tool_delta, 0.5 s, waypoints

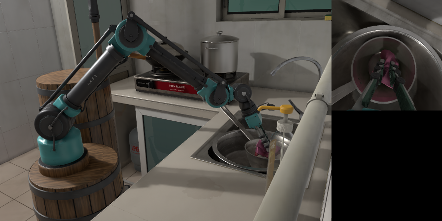R 395 568 1037, 46 88 -14, -30 0 -96, 14. Camera 744, -2 35 94, 100 5 0

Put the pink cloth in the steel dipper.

R483500548501497499494
